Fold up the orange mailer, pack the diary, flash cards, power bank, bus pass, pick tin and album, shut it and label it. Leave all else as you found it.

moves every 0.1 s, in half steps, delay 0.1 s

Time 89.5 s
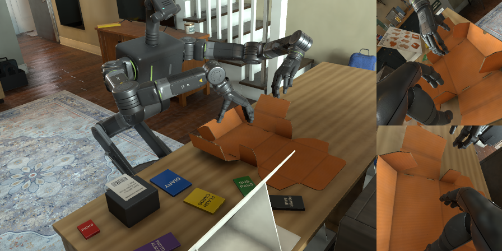C529 R536652546485599498598515515096t515488623i521606624m504606626r487607622l473601604e445615522 L589644571497599487567512574046t515484625i524424626m506422625r490460566l479461559e572626654

R471506589500568514500 L507506432502500486500t500497500m500504500
R465522589502568512500e526466517 L500512439502500486500t500499500i500502500m500502500
R465534585504568512500e533472520 L497522450502502488500t500489499i500506499m500505499r500499498l500500499
R472546562503560510500 L495536462501502490500t500499500i500501500m500501500r500499500l500501500
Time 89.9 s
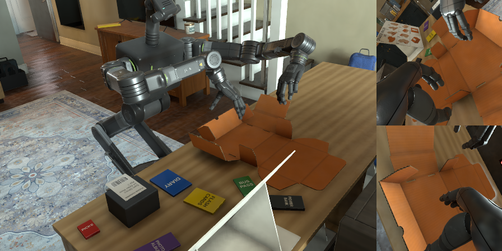C529 R531654561478597506594523475096t515488623i521606624m504606626r487607622l473601604e449609524 L591646559504599489567506574042t515482624i524426626m506425625r490460566l479461559e568622643

R484560534503540508500 L494546469501504492500t499500500i500499500
R496568513503520504500 L493550475501502494500t500503500r500500501l500500501
R498568502500508502500 L493544477501502494500
R498562500500502500500 L492534485501502496500
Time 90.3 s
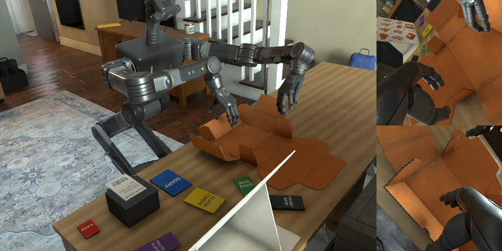C529 R528665568476596513584528454096t515488623i521606624m504606626r487607622l473601604e454611526 L590654553509599490569501573039t515480624i524426625m506426625r490459566l479461560e565623636

R498550502
R498534502
R498518502
hold
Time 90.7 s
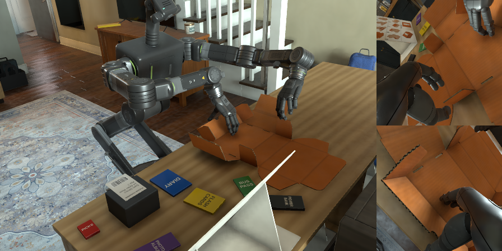C529 R528674568476596513584528453096t515488623i521606624m504606626r487607622l473601604e454617526 L590657552510599490570500572039t515480624i524426625m506426625r490459566l478461560e563625634

hold
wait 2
R496504499 L496504503
Rm501501499 L497504504
L497502504
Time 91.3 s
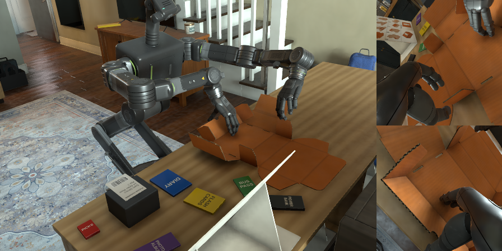C529 R528674568476596513584527453096t515488623i521606624m504606625r487607622l473601604e454617526 L590657552510599490570500572039t515480624i524426625m506426625r490459566l478461560e563625634

hold
Rm499501500
hold
R498506500t500504501i500495501m499493500r500495500l499495503 L498508502t500495500i500505500m500505500
R502514498t500510501i500490501m499488500r500489500l499490505e502498502 L500524500
R505520495t500511501i500488501m500486501r500488500l500489504 L500540498i500505500m500505500
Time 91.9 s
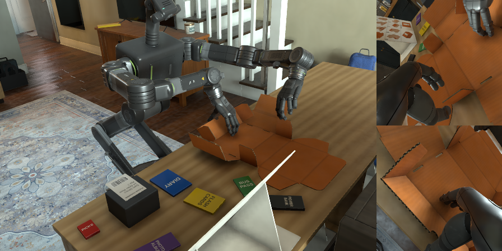C529 R528675567476596513584527453096t515490624i521602625m504604624r487604622l473598606e454617526 L590658552510599490569500572035t515478624i524429625m506429625r490459566l478461560e564626635

R505522495t500513500i500488500m500485501r500488500l500489502 L500544498t500496500i500505500m500505500
R503524496t500503500i500487500m500487500r500488500 L502542498i500505500m500505500
R503522496503500508500t500497500i500487500m500488500r500488500l500494500 L502534498t500496500i500505500m500505500
R502522498i500486500m500490500r500489500l500495500 L500526498t500496500i500505500m500505500
